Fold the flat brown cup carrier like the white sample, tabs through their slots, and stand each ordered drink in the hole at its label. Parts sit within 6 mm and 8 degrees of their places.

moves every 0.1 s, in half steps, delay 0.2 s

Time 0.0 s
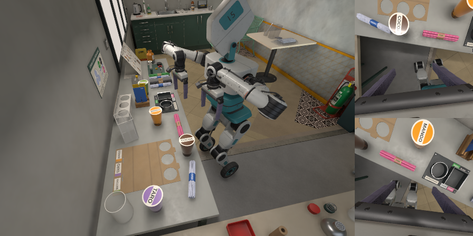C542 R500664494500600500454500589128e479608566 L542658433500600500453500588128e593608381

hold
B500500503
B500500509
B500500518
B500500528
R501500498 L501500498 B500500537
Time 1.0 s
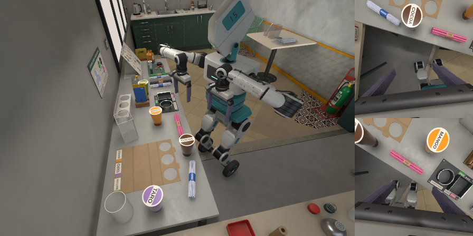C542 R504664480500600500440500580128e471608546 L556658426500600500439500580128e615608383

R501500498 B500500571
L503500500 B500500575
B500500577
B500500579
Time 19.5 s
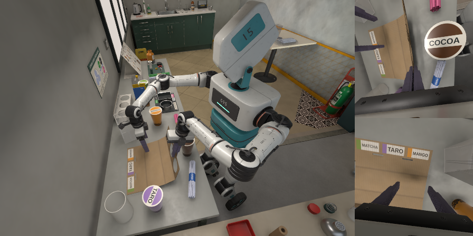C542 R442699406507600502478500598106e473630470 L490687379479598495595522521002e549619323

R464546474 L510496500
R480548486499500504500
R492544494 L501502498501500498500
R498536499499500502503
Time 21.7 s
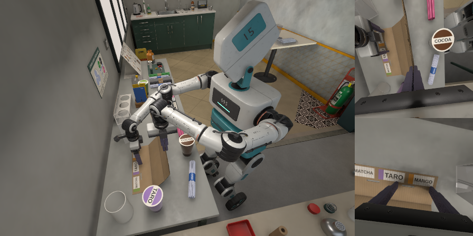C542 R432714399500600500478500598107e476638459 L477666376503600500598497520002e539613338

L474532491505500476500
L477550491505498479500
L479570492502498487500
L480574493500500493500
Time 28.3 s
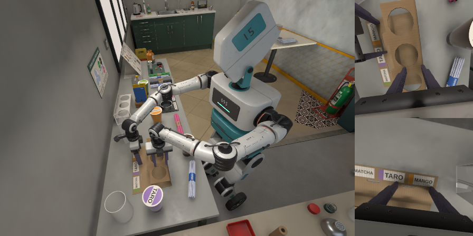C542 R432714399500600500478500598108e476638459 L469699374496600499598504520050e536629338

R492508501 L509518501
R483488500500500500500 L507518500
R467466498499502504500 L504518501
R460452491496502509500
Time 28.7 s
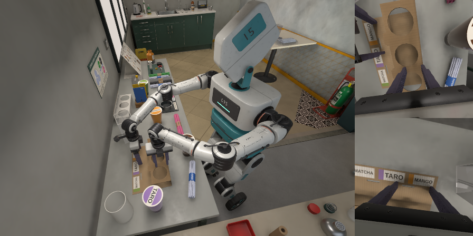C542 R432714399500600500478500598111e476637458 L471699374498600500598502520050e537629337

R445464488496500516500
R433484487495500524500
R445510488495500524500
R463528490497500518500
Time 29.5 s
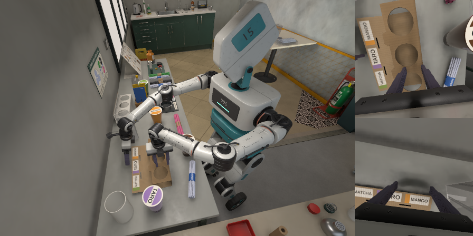C542 R415712396480598496479500598111e477637457 L471699374499600500598501520050e537629337

R515494503501500496500
R508482503502500494500
R512470501503498492500
R516460502503498490500
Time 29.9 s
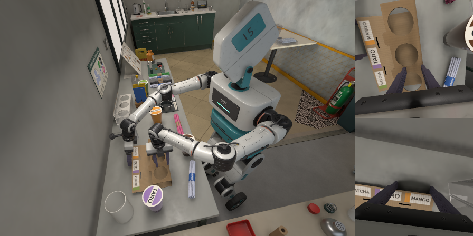C542 R418712397482598496480500598111e476636458 L471699375499600500598501520050e537629337

R520458502503500490500
R522460504501500491500
R526462504501498491500
R533464506503498490500
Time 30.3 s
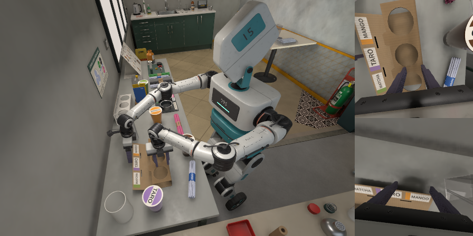C542 R421703398488599498480500598110e476631458 L471699375499600500598501520050e537629337

R537468507503500490500
R539472508503500490500
R537478507501498491500
R530486507501498491500
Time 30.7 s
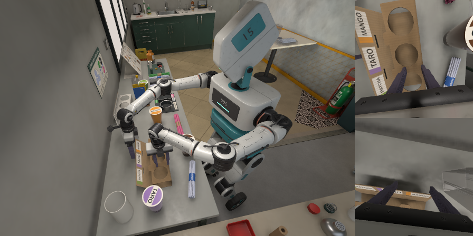C542 R428695399494600499480500598110e475627462 L471699375499600500598501520050e537629337

R516494504
hold
hold
hold
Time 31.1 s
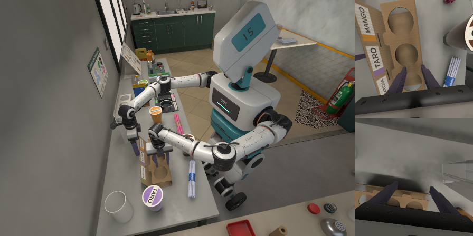C542 R434692400499600500479500598111e475626464 L471699375499600500598501520050e537629337

R506504502 L498516499499498504500
R515506503501500498500e500492514 L497516498498498506500
R521508505 L497516498498498506500
R523510506501500498500
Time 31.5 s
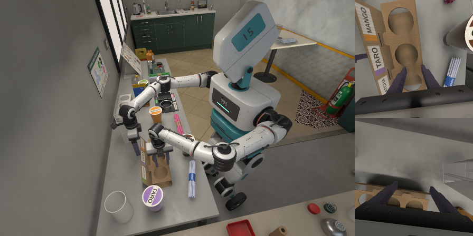C542 R435692401499600500480500598111e474625466 L471699375498600500598502520050e537629336

R523512506
R521512505
R518512503
R519512504
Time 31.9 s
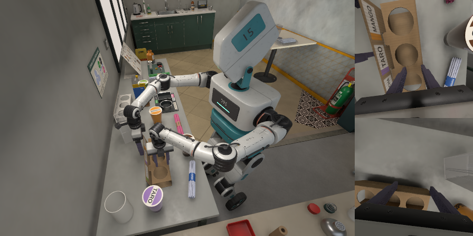C542 R441694402499600500480500598111e473625470 L472699375498600500598502520050e537629336

R522516504
R522518504
R520518502
R510510503
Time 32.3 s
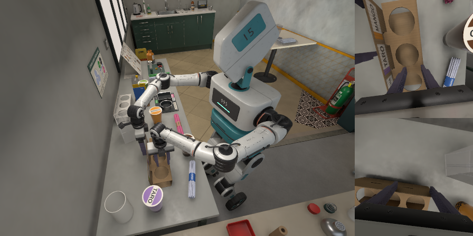C542 R444696403500600500480500598111e473626472 L472699375497600500598503520051e538629336

R507504500
hold
hold
hold
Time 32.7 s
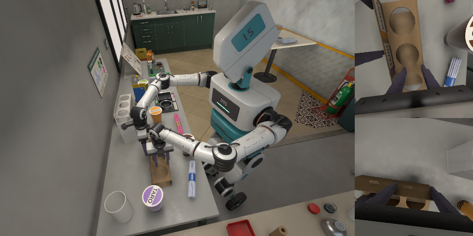C542 R446697403499600500481500598111e473626474 L471699375497600500598503520051e537629336

R482484497 L496484495499500504503
R468462497501500498500 L497452488498500503531e509470491
R477434518500508500500 L494422461499498502500e511458488
R499420549500518500504 L492416433500500500540e514458483
R511428577500528500500 L489422416501500498530
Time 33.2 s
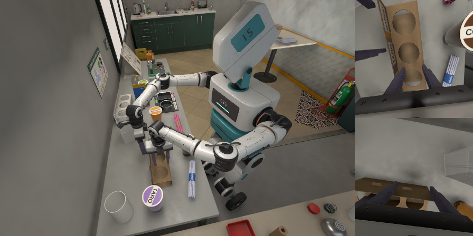C542 R442689404500600500483500598111e473622473 L471690370497600499598503520079e539624335

R518446592500532500505 L486432409501500498518
R520462603500534500500 L486454399500502497500
R521472608501536498500 L487476392
R521486611501536498500 L486492386500500497500
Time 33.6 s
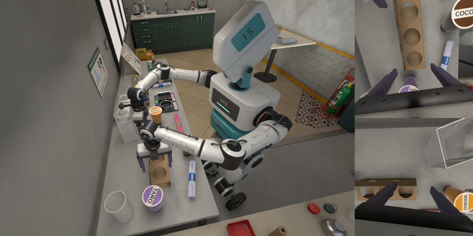C542 R445676424499600500506500600116e474616493 L468675350498600500598502519116e541618332

R521498611500536497500 L486500389
R520502613500536497500 L491510420
R522502614501536498500 L494518454
R523500612501534498500 L495514479497502500500
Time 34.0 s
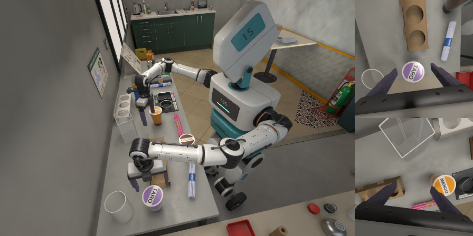C542 R450674448499600499533501595116e481618516 L466675328500600501598500519116e540619334

R522502607501532498500 L497506493
R514510579501524498500
R507518545503514500500
R503514520503506500500
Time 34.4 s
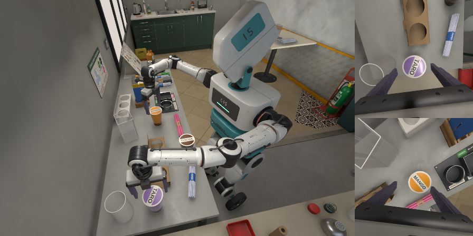C542 R454675470499600499554501584116e492623534 L465677326500600500598500518116e539620335

R501506506501502498500
hold
hold
hold
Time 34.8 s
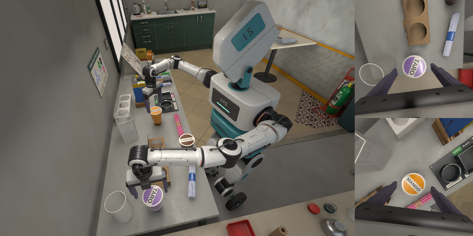C542 R454676472500600500556500583116e493624535 L465677326500600500598500518116e539620335

hold
L502498501
hold
L502498501
hold
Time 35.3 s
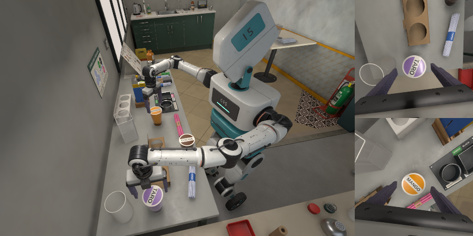C542 R454676472500600500556500583116e493624535 L465676326500600500598500519116e539620334

hold
R501512498500500500497
R501524498500500500495
R500534500
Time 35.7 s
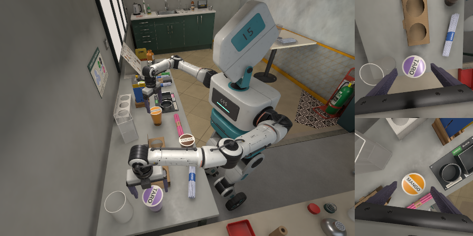C542 R455677472500600500556500583116e493624535 L465676326500600500598500519116e539620334

R500538500
R500532500500500500495
R501524498
R498512499500500500495
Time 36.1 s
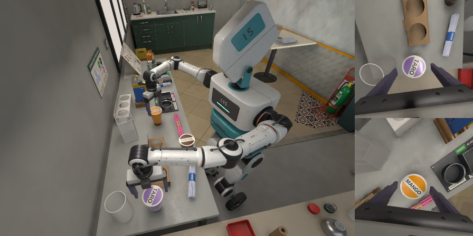C542 R455685472500600500556500583105e494626536 L465676326500600500598500519116e539620334

hold
R500500500500500500495
hold
R500500500500500500495
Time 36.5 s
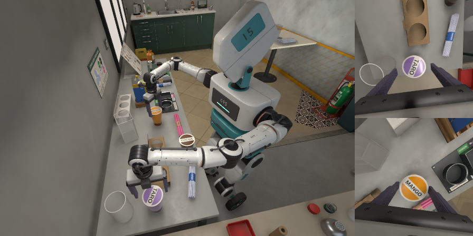C542 R454686472500600500556500583096e493626536 L465676326500600500598500519116e539620334

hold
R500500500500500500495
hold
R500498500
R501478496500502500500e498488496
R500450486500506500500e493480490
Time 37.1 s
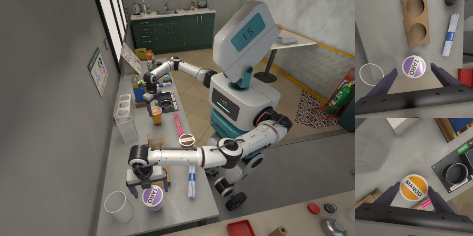C542 R455686472500600500556500583093e494626536 L465676326500600500598500518116e539620334

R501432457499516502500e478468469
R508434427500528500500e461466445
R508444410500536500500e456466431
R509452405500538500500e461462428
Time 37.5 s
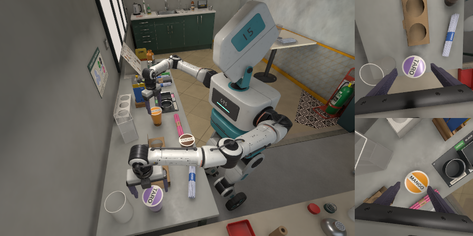C542 R455674463500600500566500575093e489620529 L465676326500600500598500518116e539620334

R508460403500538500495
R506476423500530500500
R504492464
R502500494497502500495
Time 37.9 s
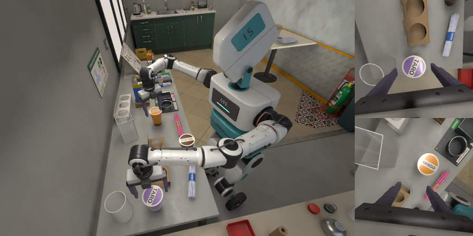C542 R457665443500600501584499555085e481613513 L465676326500600500598500518116e539620334

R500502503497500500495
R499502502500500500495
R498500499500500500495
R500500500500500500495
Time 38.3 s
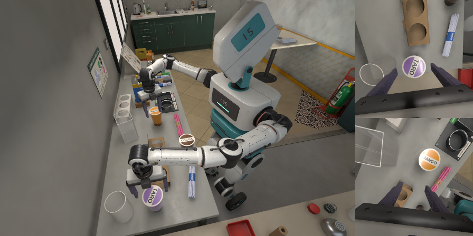C542 R457665442500600500584500554075e481613512 L465676326500600500598500518116e539620334

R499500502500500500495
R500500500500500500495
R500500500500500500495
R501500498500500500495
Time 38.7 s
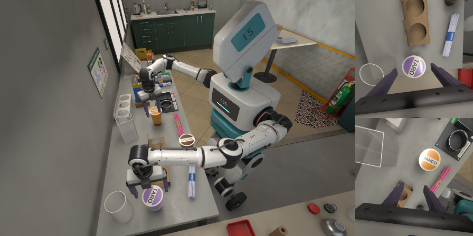C542 R457665442500600500584500554065e481613512 L465676326500600500598500519116e539620334

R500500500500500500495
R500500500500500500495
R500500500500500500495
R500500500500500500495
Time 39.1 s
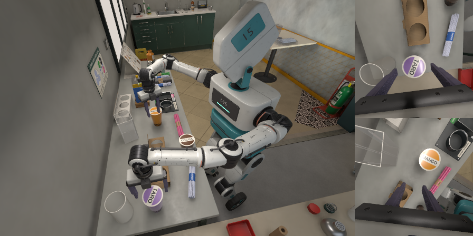C542 R457665442500600500584500554055e481613512 L465676326500600500598500519116e539620334

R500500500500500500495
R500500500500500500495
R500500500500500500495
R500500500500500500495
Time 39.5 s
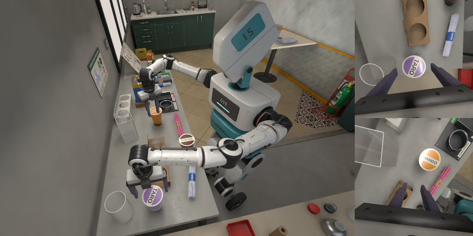C542 R457665442500600500584500554042e481613512 L465676326500600500598500519116e539620334

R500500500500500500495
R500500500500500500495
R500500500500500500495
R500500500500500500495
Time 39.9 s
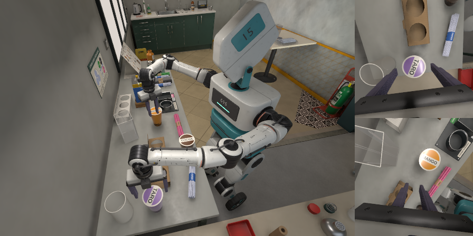C542 R457665442500600500584500554032e481613512 L465676326500600500598500519116e539620334

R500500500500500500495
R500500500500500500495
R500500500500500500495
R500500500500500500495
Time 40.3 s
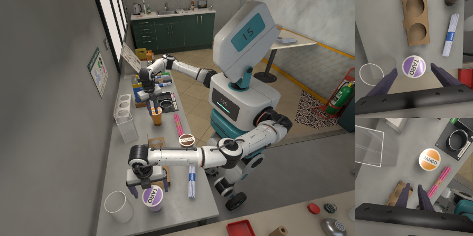C542 R457665442500600500584500554025e481613512 L465676326500600500598500519116e539620334

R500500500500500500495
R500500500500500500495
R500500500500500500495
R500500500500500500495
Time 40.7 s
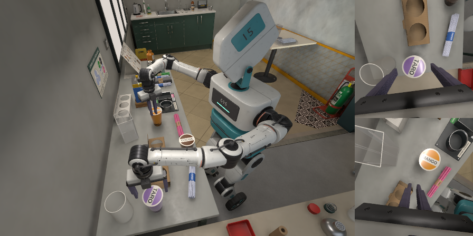C542 R457665442500600500584500554012e481613512 L465676326500600500598500519116e539620334

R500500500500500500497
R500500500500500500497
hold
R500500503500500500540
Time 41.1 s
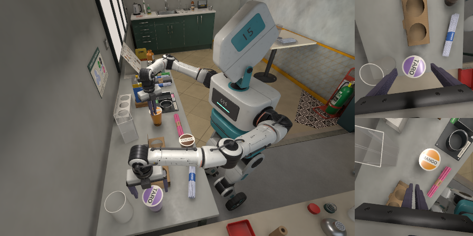C542 R457665442500600500584500554004e481613512 L465676326500600500598500519116e539620334

R500500510500496500540
R497500518500494500540
R497500525500490500540
R498500533500488500540
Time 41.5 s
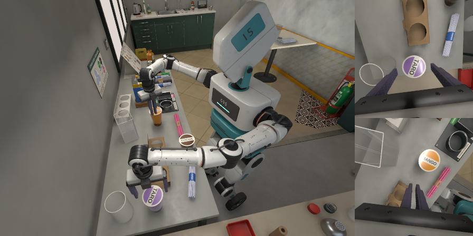C542 R457665444500600500583500556033e481613514 L465676326500600500598500518116e539620334

R497500549500482500540
R494504567500476500540
R491524587500466500528
R492544597500460500500
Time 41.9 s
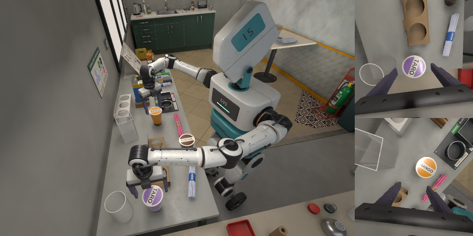C542 R456666455500600500575500567108e485616522 L465676326500600500598500519116e539620334

R494550577500468500500
R496544546503480500500
R497526518503490500500
R499508504
